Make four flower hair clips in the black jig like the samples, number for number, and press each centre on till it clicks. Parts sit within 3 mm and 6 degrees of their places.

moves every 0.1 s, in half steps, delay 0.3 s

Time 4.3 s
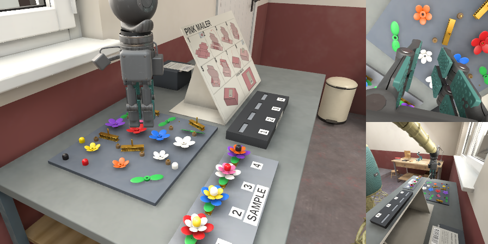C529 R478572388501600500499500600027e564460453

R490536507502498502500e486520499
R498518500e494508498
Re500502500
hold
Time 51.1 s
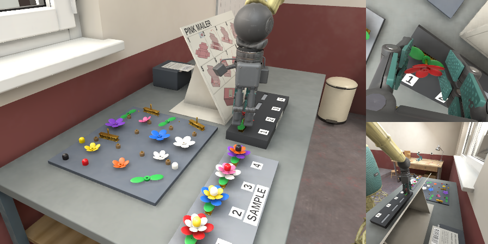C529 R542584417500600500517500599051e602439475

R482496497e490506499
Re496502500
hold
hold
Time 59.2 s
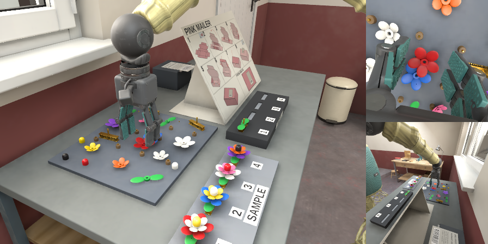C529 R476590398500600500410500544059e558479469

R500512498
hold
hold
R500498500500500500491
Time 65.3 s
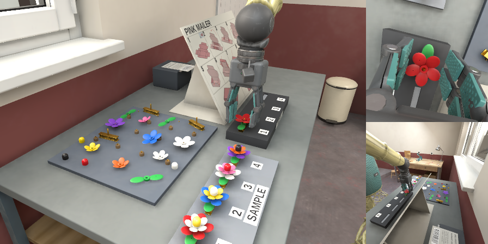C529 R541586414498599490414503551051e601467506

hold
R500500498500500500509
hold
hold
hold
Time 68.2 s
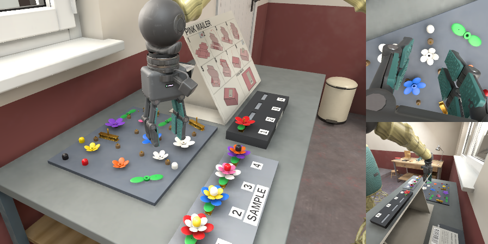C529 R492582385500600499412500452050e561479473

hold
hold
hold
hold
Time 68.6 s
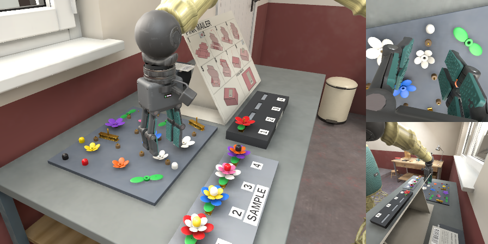C529 R490586384501600500419500442050e558483473

R500508498500500500494
R500518498
R500530498
R500536500
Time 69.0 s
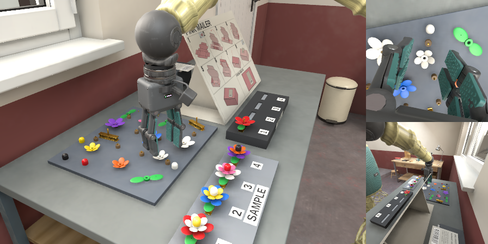C529 R490586384500600500419500442049e558483473

R500534500
R500526498
R502514498
hold
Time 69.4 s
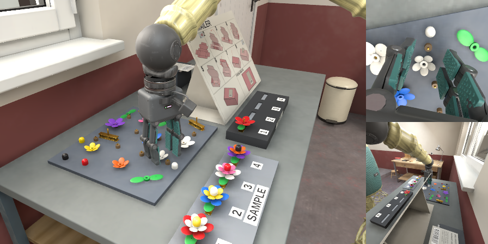C529 R490592384501600500419500442044e557485472

hold
R500500500500500500489
hold
hold
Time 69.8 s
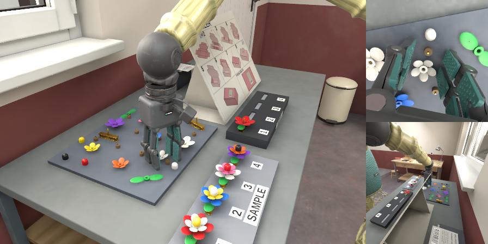C529 R491595384500600500419500442044e556486471

hold
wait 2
R500484500e504498506
R500466500e510490509
R500444500e516478507
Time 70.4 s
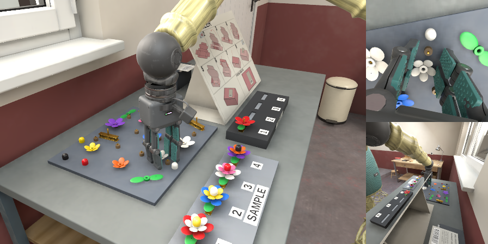C529 R491595384500600500419500442034e556486471

R502430500e522468505
R510430503500504500500e526464509
R525446511500512500500e529468518
R549462525500522500500e542464530
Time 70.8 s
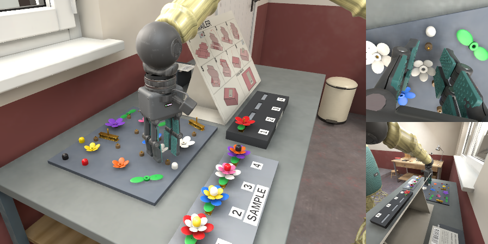C529 R491589384500600500419500442034e557484473

R572474534500530500500e554462541
R588484541500536500500e561464549
R594494543500538500500e563468550
R596500545500538498500e565472550
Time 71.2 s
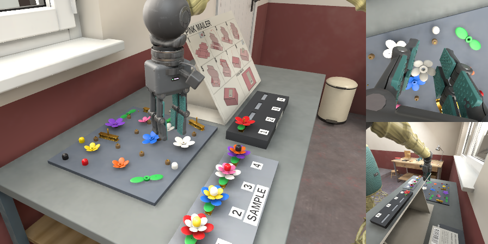C529 R496577387500600500414500449034e564476477

R596500543500538498500e565476548
R596502543500538498500e568478546
R594506543500536498500e568480544
R586514541500536498500e558486537
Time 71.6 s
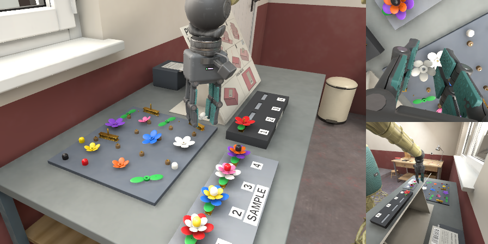C529 R515575396499600500403499474034e578469488

R572522534502536498500e544492529
R547528521502530498500e523496513
R524526509500520498500
R506516502500510498500
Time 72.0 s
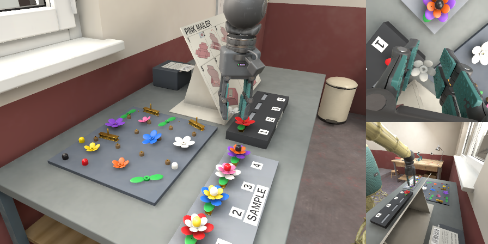C529 R535576406499600499400499501034e592465498

R502506500
hold
hold
R500500506
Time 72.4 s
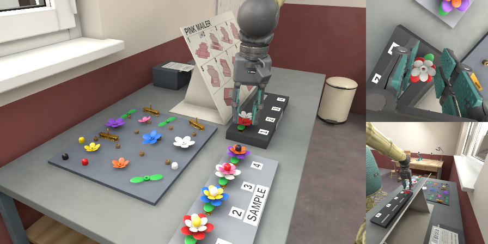C529 R541581409500600500402500518034e595465499

R501502512
R503504516
R505504518
R503504514
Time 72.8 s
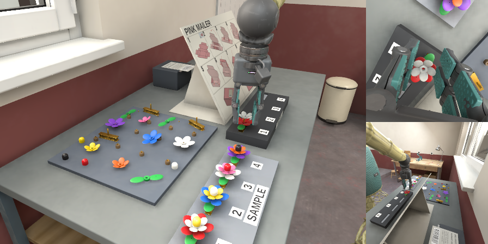C529 R542581409500600500402500518034e596465500

R501504510
R500504504
R500506500
R500506500
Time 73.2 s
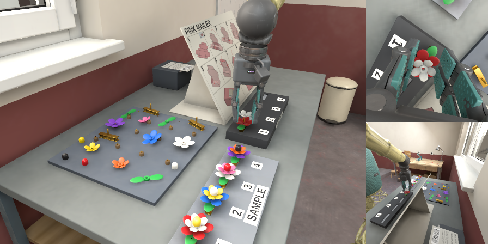C529 R542582413500600500402500518034e598466502

R500506500
R500506500
R500508498
R500506498
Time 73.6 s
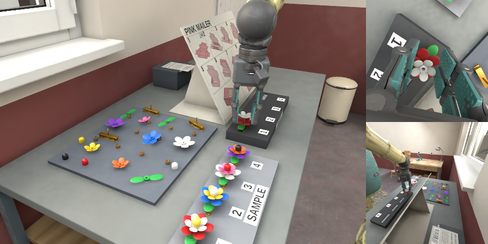C529 R542583413500600500402500518034e598466503

R500506500
hold
hold
hold
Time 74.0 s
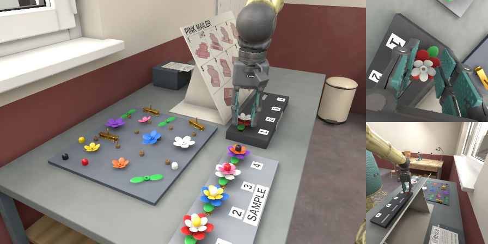C529 R542585413500600500402500518034e597466502

R502498498
R502498496500500500509
hold
hold
hold
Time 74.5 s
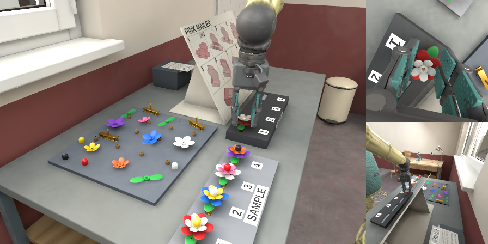C529 R542585414500600500402500518034e597467502

R500498500
R500486500e506500506
R496470498500500500486e512496507
R480460497e510490499
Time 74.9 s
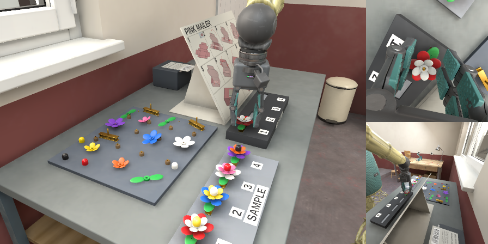C529 R543585413500600500402500518043e597466502

R460458496500502500500e499490490
R430466492500506500500e477492479
R406478489500508500500e454498465
R392492488500510500500e442506459
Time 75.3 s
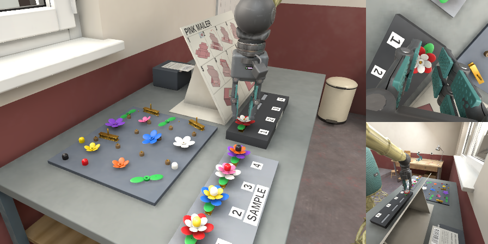C529 R540579413500600500402500518030e598466503

R389498488500510500500e438512457
R389500488500510500500e438516457
R389500488500510502500e438516455
R389500488500510502500e440518455
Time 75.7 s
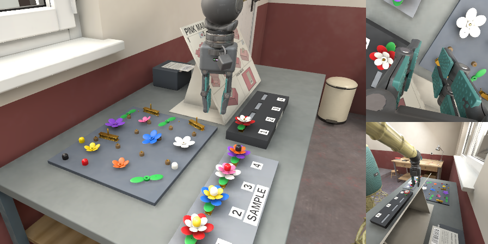C529 R519575411501600500403501524029e590465496

R389500488502510502500e441522453
R389500488502510502500e441526451
R389500488500508502500
R389500488500508502500
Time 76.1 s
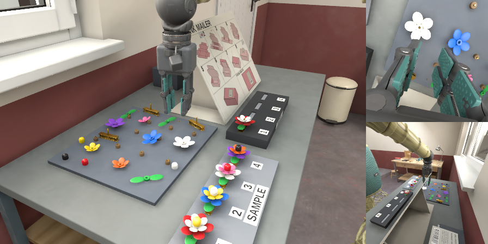C529 R496574408501600500405501531029e577469486

R389502488500510502500e441534443
R389502488500510502500e441540443
R388502490500510504500e441544439
R388506490502510504500e442548433
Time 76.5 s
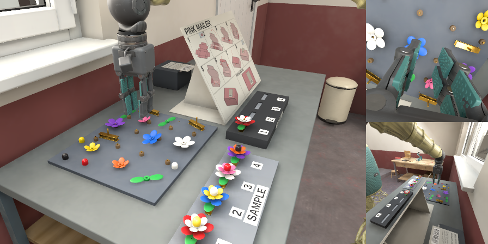C529 R472574405501600500407501537029e564475474

R392514488502510502500e442556429
R408532491500510502500
R430546494500508502500
R458546498502508502500
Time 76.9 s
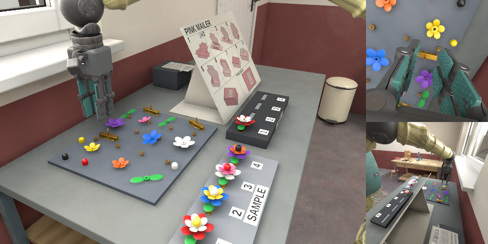C529 R448575402501600500410501544029e551485461

R480538499502506502500
R496522500
hold
hold
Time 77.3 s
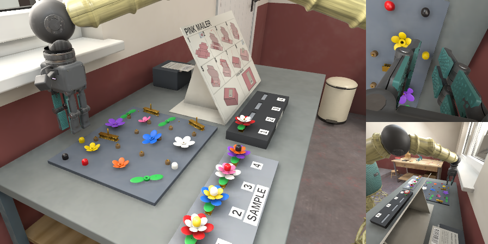C529 R435584401501600500413501549029e542496449

hold
R500508496500500502494
R500516496
R502526496500500500500
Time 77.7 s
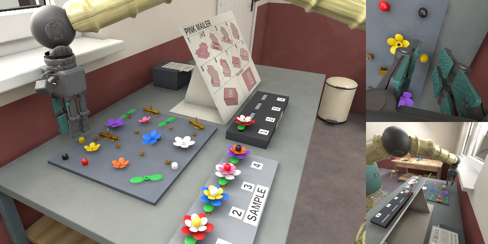C529 R435586401500600500413500550029e541498448

R500532498
R500534500
R500526500e496518504
R502514498
